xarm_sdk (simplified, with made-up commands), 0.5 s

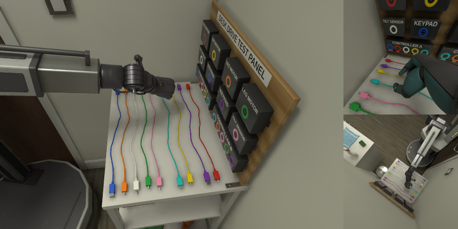R 666 367 103, -20 56 -80, 97 26 -6, 10, tips 15 27 122, 15 68 123, 6 36 87, -8 31 78, -19 33 70. Base. Camera 778 -288 644, -8 69 -72, 99 13 2
arm.set_servo_cartesian([666.4, 367.2, 102.7, -176.0, -36.4, 102.5])
arm.set_gripper_position(89)
arm.move_thumb(14.8, 27.1, 122.0)
arm.move_index(15.0, 67.7, 122.9)
arm.move_middle(6.0, 36.1, 86.9)
arm.move_ring(-8.5, 31.2, 78.3)
arm.move_little(-18.5, 32.7, 70.4)
base.move(0.0, 0.0, 0.0)

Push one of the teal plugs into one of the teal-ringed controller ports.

arm.set_servo_cartesian([649.1, 436.7, 44.4, -176.4, -41.0, 104.6])
arm.set_gripper_position(90)
arm.move_thumb(14.5, 27.1, 121.9)
arm.move_index(14.7, 68.0, 123.2)
arm.move_middle(6.0, 36.1, 87.0)
arm.move_ring(-8.5, 31.2, 78.2)
arm.move_little(-18.1, 32.9, 70.8)
base.move(-0.1, 0.2, 0.0)
